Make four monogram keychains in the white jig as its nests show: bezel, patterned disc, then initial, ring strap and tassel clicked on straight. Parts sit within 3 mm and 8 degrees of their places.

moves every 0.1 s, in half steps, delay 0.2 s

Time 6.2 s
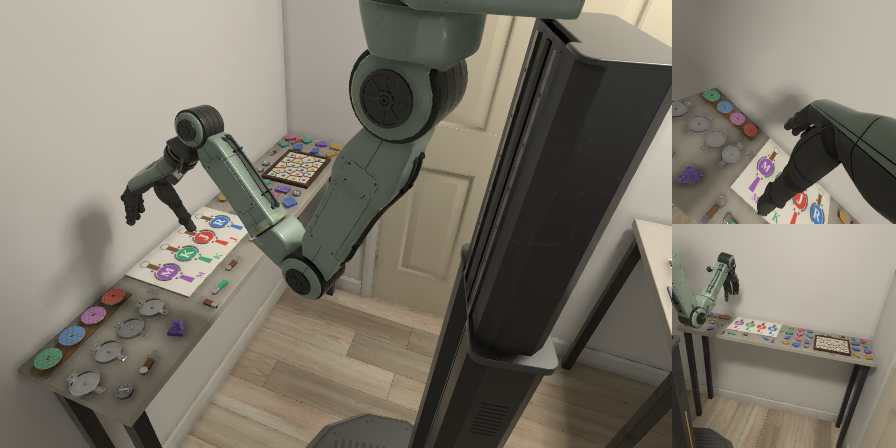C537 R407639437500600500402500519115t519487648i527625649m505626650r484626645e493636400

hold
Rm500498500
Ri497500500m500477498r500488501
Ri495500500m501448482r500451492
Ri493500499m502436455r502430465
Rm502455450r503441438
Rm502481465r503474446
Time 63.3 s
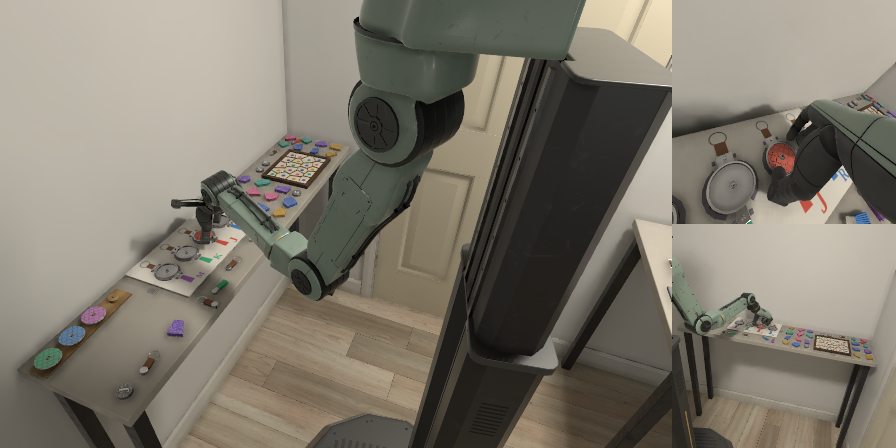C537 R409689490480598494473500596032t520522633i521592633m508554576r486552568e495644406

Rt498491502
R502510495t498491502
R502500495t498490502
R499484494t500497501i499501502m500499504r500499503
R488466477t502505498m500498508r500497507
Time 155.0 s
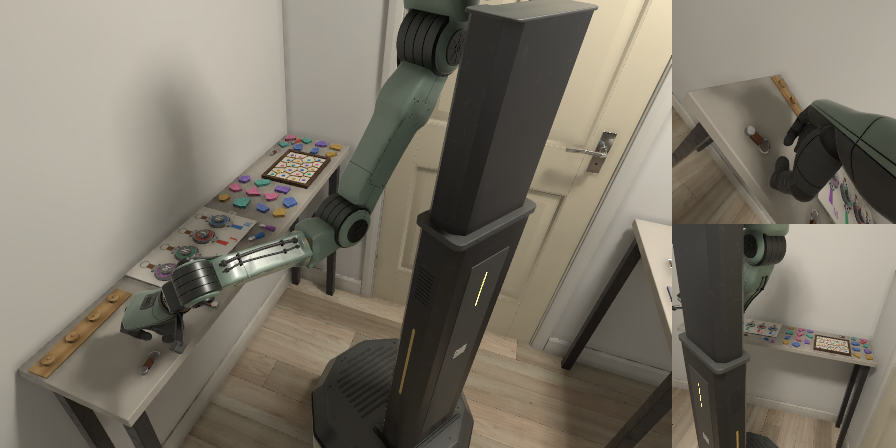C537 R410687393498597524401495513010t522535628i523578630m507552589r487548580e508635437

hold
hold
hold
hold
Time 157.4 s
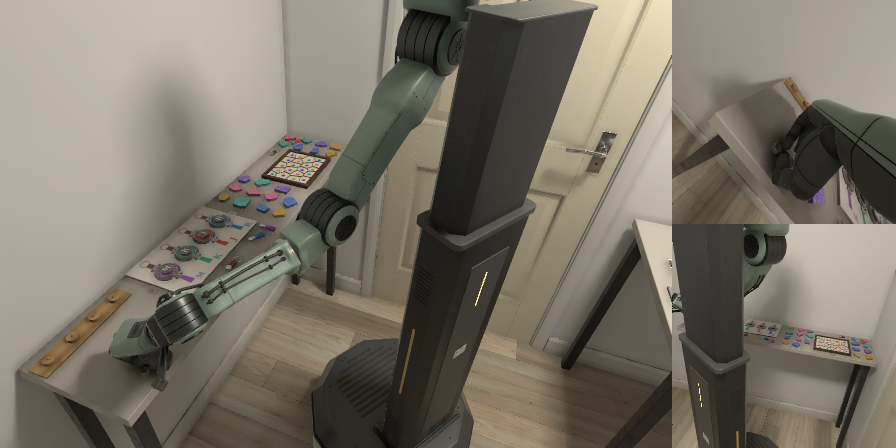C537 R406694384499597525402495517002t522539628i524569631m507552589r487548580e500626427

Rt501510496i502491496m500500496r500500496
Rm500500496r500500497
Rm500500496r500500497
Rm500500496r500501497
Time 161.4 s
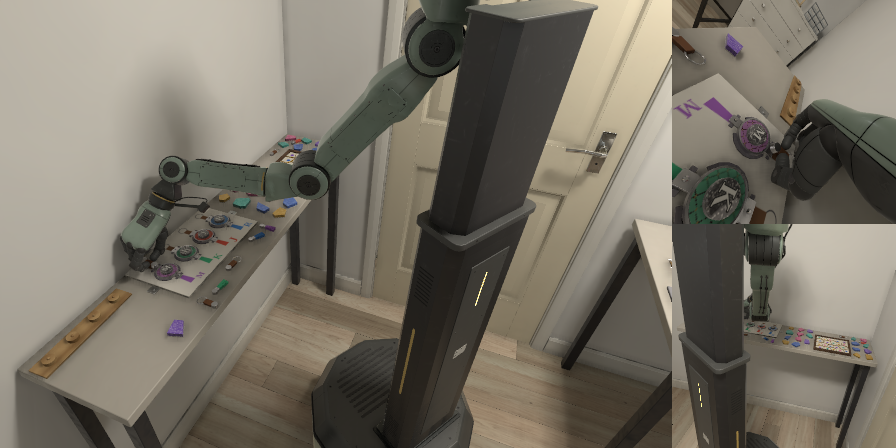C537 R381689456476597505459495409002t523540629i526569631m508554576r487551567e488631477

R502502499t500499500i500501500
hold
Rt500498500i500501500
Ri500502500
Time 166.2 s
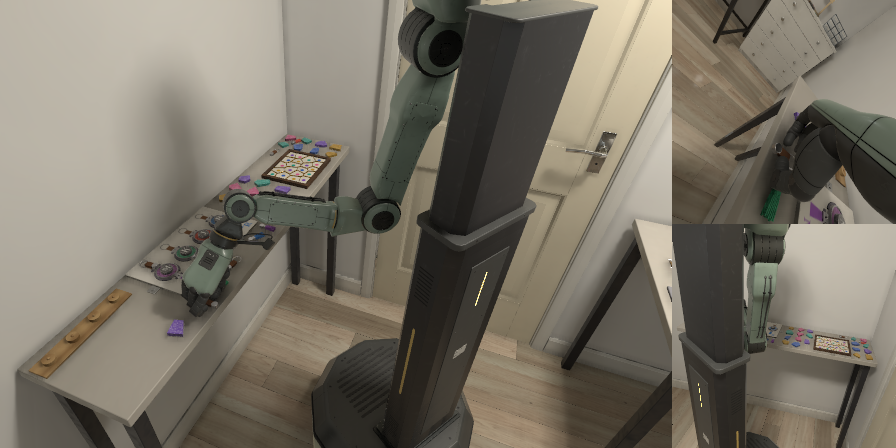C537 R427694426478597510460500408010t523535628i524577631m508553589r487548580e531649469

Rt500502500i500495500
Ri500495500
Rt499502500i500498500
Rt500501498i501498498r500500499
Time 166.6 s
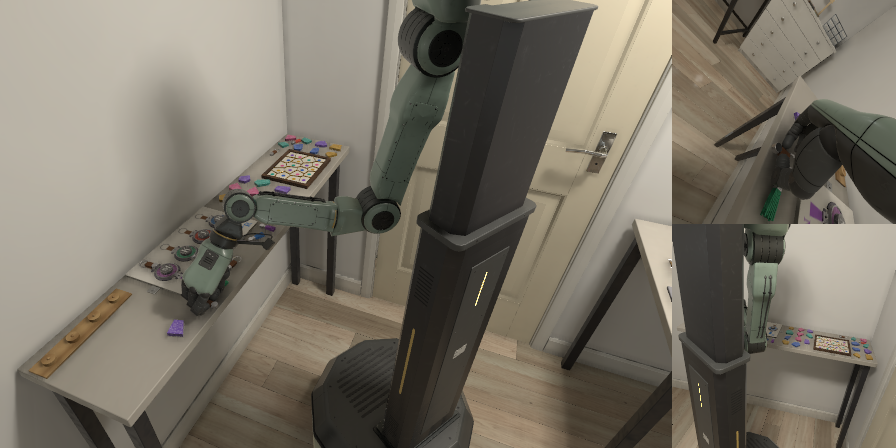C537 R427694426478597510460500408003t523540629i524571631m508553589r487548580e531649469

Rt500505496i501494496m500500496r500500497
Rt501508496i502491495r500500496
Ri501492496m500500496r500500496
Rt502510497i502491496m500500496r500500496
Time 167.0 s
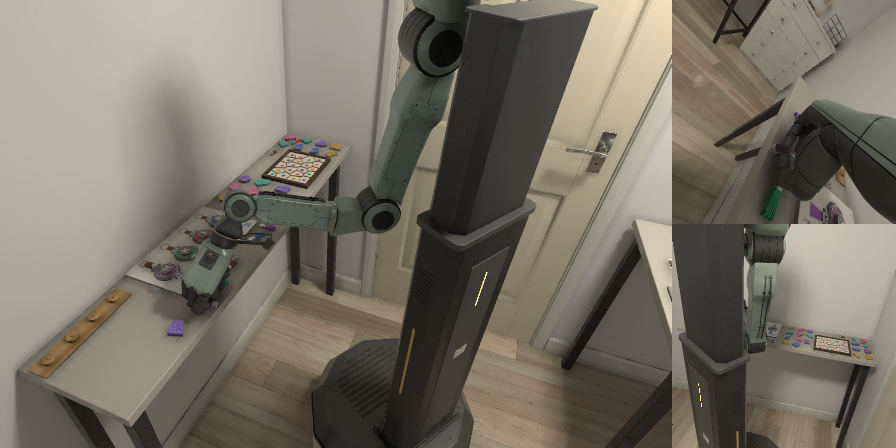C537 R427694426478597510460500408002t522540628i525569631m508553589r487548579e531649469

Rm500500496r500500497
Rm500500496r500501497
Rt501509496i501490495m500500496r500501497
hold
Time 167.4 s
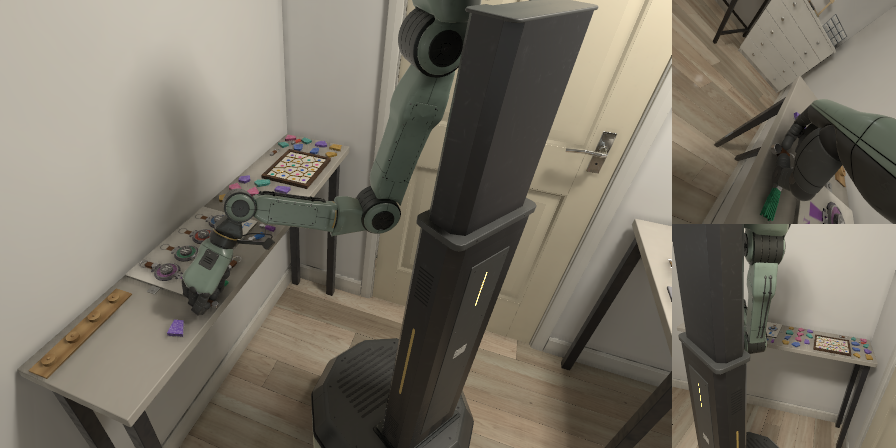C537 R427694427478597510460500408001t522540628i525569631m508553583r487548574e531649469

Rm500500497r500501497
R500500500
R501488502t502509496m500501498r500501498
R499472503
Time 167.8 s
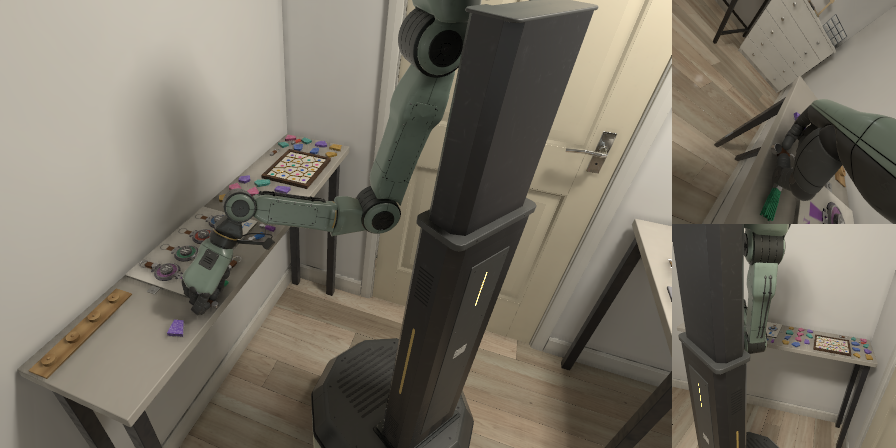C537 R427694426478597510460500408001t522540628i524569631m508553578r487549570e531649468

R489454514m500501499r500502499
R476446530
R456462554500502500500
R440486577
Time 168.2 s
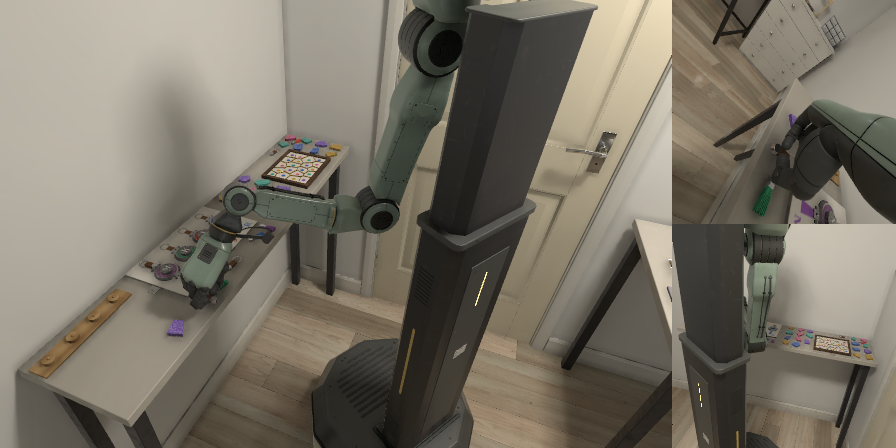C537 R426688428478597510460500408002t523540629i524569631m508554576r487551568e529649469

R433500586
R431502587502502499500
R433502586
R435500585500502500500
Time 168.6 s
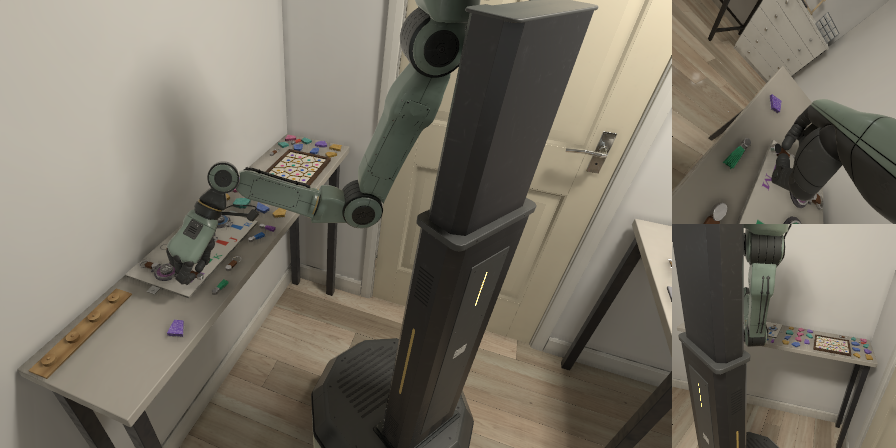C537 R415683443478597509459500409002t523540629i524569631m508554576r487552567e519646471

R433500586
R434502584501502502500
R441508574
R451514563
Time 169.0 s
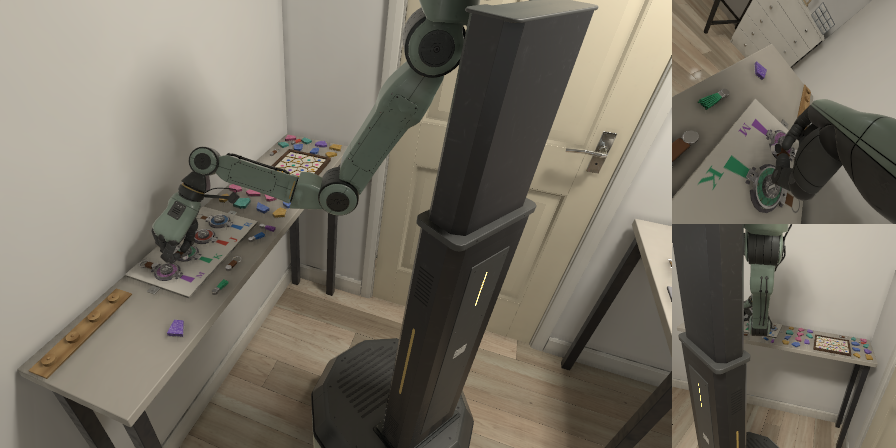C537 R400684462479597509458500409002t523540629i524569631m508554576r487552567e504641477

R471522539
R490524513
R498516501
hold
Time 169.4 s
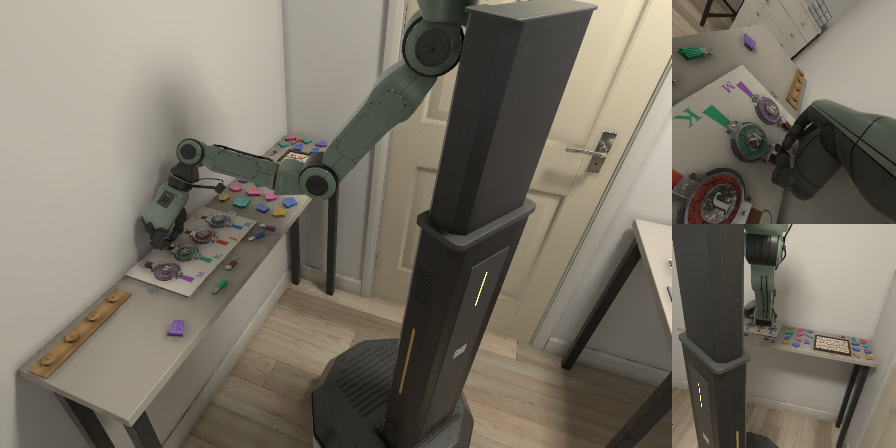C537 R389687475478597510458500409002t523540629i524569631m508554576r487552567e494634483

R502500499500502500500
hold
hold
hold
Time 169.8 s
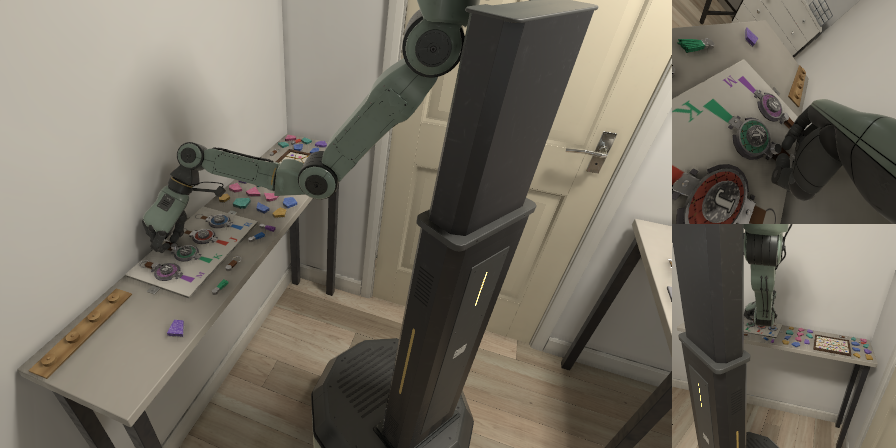C537 R389689475478597510457500410002t523540629i524569631m508554576r487552567e494634483

R502500499500494500500
R502502499500490500500
R500506500500492500500
R500508500500496500500t501507497i501493496
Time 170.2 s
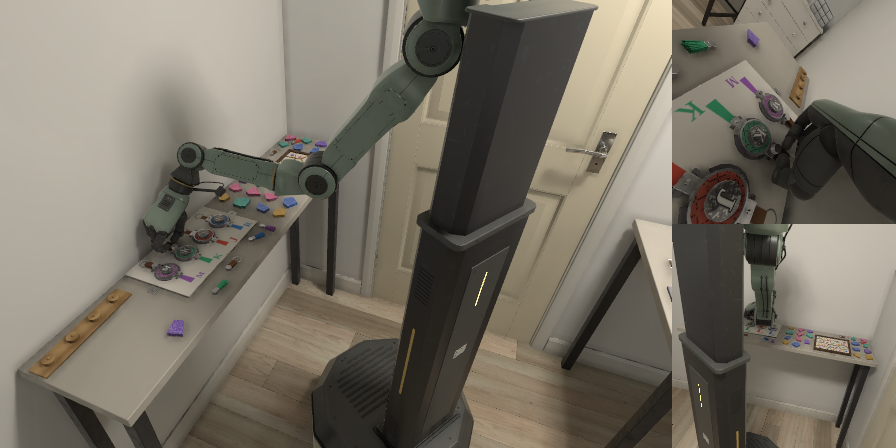C537 R389689475478597509460500409002t523540629i524569631m508554576r487552567e494634483

R500506500t500502499i500497499
Rt500499500i500501500
hold
Rt500499500i500502500
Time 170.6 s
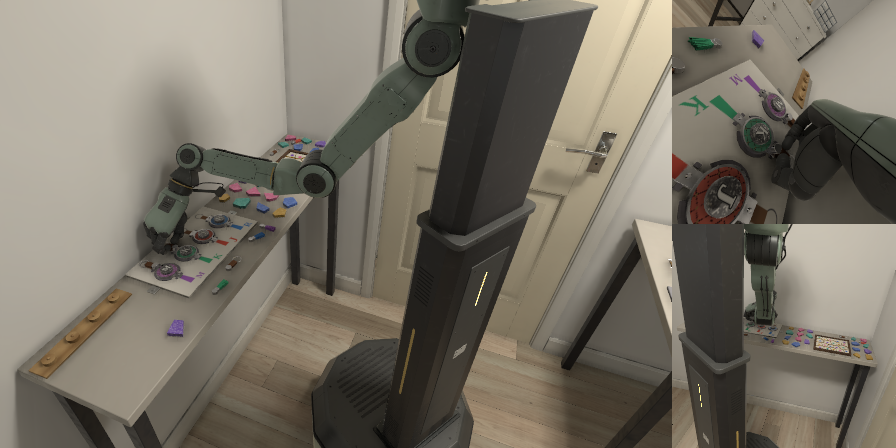C537 R389690475478597509462500407002t523540629i524569631m508554576r487552567e493633484

Rt500498500
Rt500496500i499503500
Rt500494500i499508500m500499504r500498503
Rt500496500i499507499m500500507r500497507
